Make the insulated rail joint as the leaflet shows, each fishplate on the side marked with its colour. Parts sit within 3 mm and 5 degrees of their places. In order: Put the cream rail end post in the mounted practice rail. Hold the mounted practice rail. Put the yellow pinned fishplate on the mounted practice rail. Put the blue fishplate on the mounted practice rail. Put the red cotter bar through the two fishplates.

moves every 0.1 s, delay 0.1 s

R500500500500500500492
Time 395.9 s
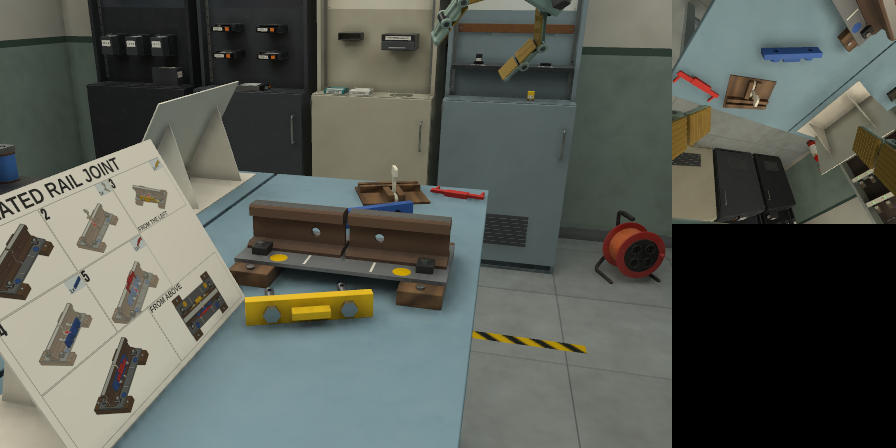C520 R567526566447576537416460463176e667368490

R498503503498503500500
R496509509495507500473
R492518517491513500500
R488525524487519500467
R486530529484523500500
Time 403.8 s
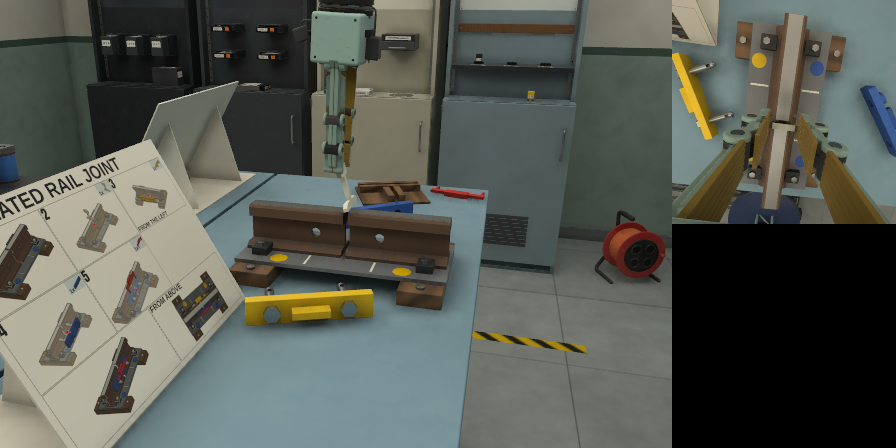C520 R501563512496600502527499596037e597408485

hold
hold
R500499500
hold
R499501501
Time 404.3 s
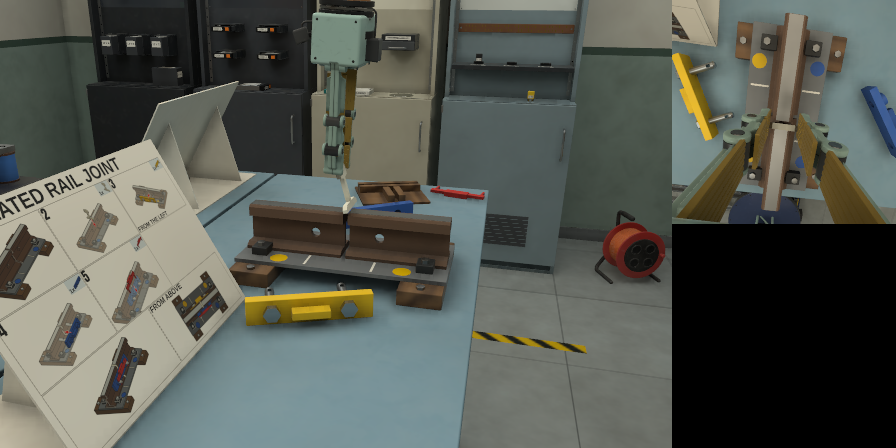C520 R500564512495600502527499596037e596409485

R499503501499499500500
R498504501
R498503500
R498501500501500501500
R499501500501500503500
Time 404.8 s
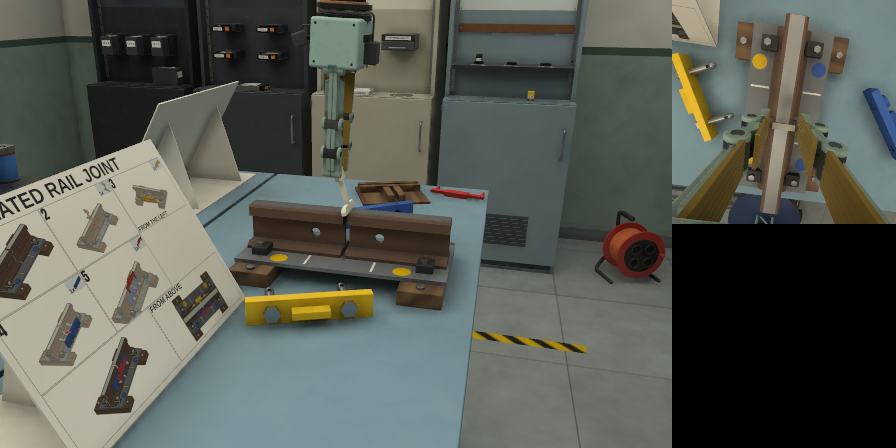C520 R500565512495600501526500597037e595410486

R504501499502500507500
R509500498503500512500
R512500496504500514500
R512501496504501514500
R510505497503500512500
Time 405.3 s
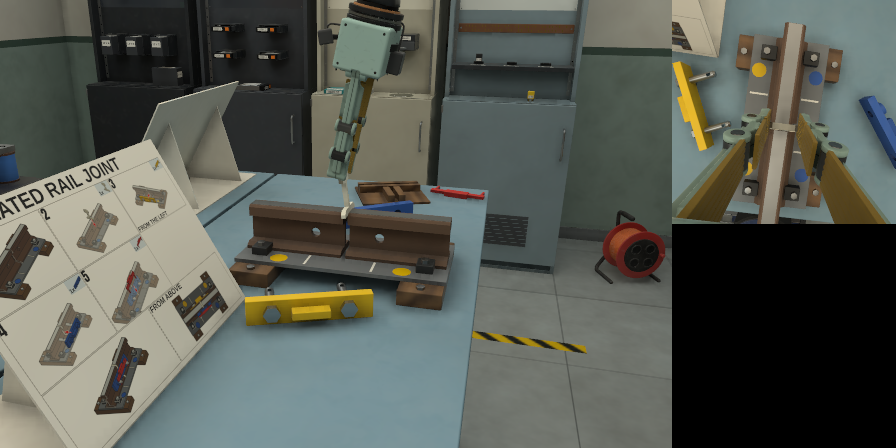C520 R503566511477597507526500597037e603402484

R508505498502500509500
R504503499501500504500
hold
hold
hold
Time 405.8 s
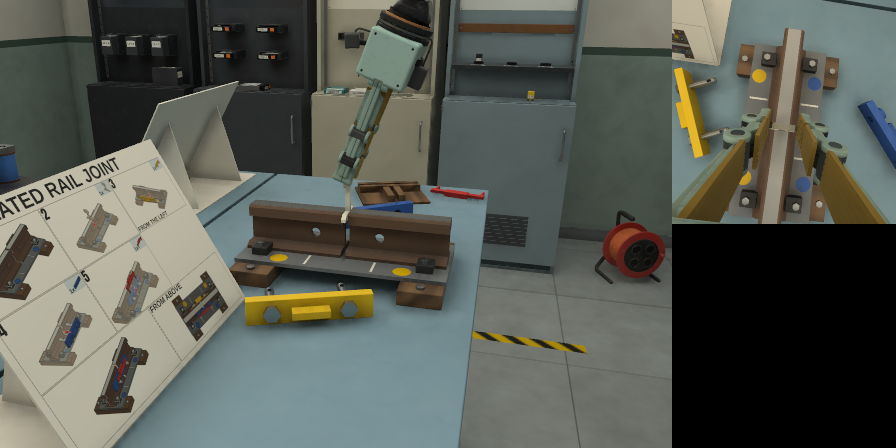C520 R506567510466594509526500597037e608398483

hold
hold
R501502500
hold
hold
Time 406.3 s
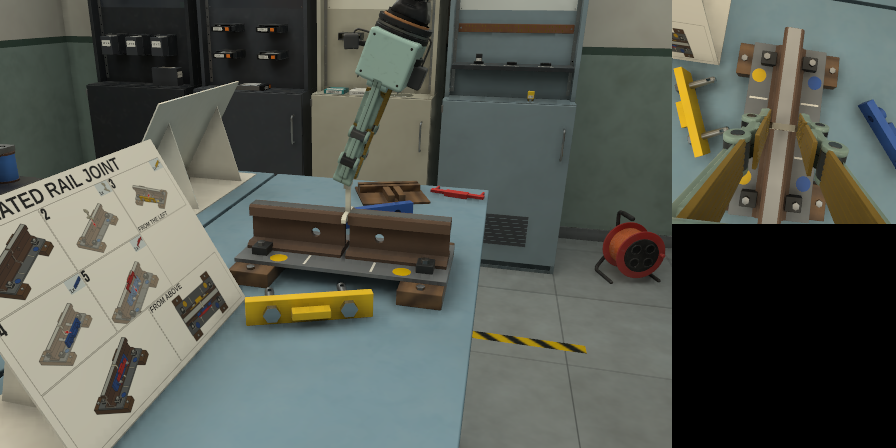C520 R506568510467594509526500597037e607398483

hold
R500507500
R500516500500500499500
R500521500
R500520500499500499500
R500520501499500499500
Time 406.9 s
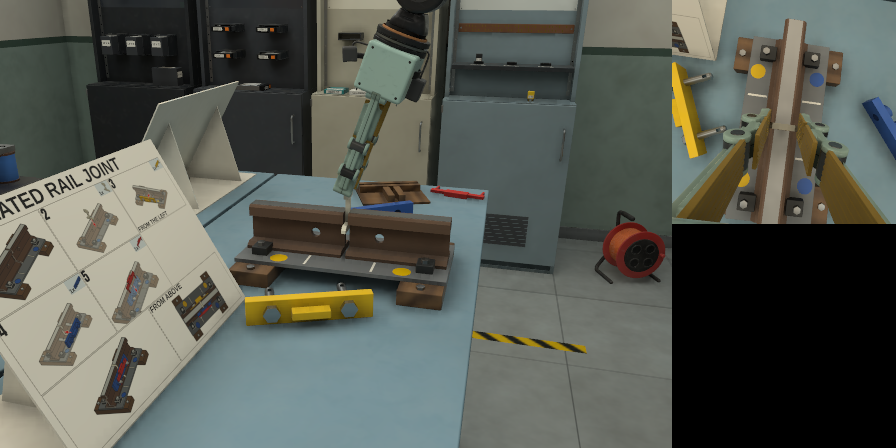C520 R506574510468594509526500597037e604401484

R500520501
R500515500
R500510499
R500507500
R500507500
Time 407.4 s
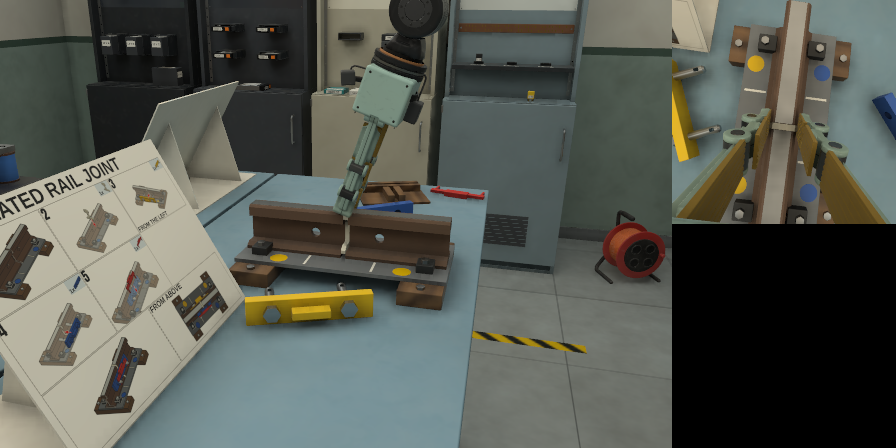C520 R506582510468595508526500597037e599406485

R500510500500500499500
R500512500
R500511500
hold
hold
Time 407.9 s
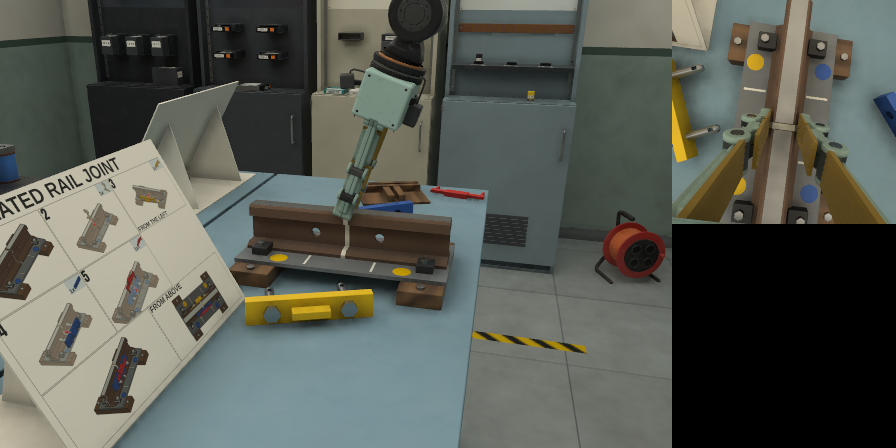C520 R506584510469595509526500597038e598407485

R499501500
hold
hold
hold
R500500500
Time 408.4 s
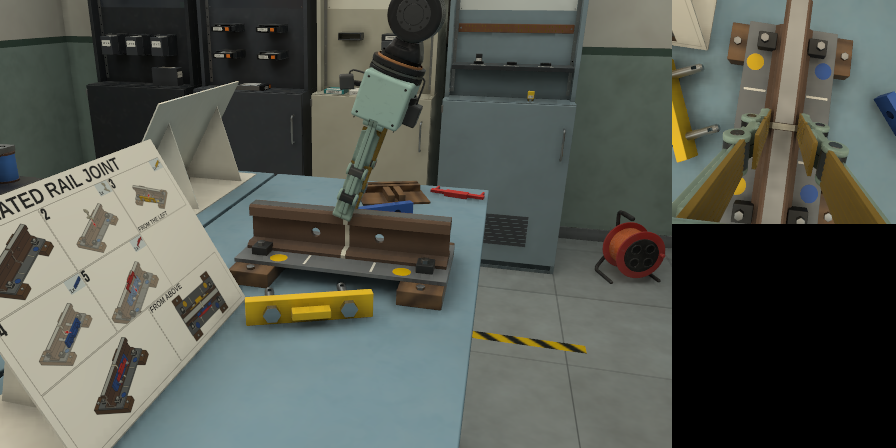C520 R506584510469595509526500596038e598407485

hold
hold
hold
R500500500500500500512
hold
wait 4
